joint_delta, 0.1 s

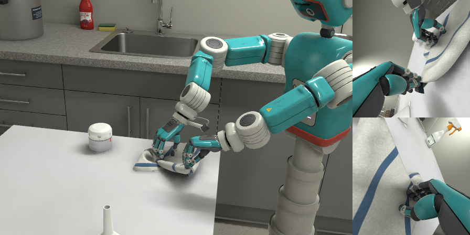R joints 95 25 -109 71 -120 52 -112, 487 -99 933, 2 0 -100, 100 -9 2, 21, tips 9 16 82, 14 47 83, 3 47 83, -8 47 81, -19 48 72. L joints 109 12 -145 60 50 15 56, 517 26 982, 45 -14 -88, -45 82 -36, 0, tips 10 -28 83, 18 -32 83, 3 -32 84, -8 -28 80, -18 -30 72. Torso joints 382. Camera 996 592 1452, -55 -71 -43, -80 60 4

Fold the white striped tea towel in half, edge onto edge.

R496498499495499497499501t500500500i500500500m500499500r500500500l500500500 L499497497496500503504500t501484493i495508496m501505497r500499500l500500500
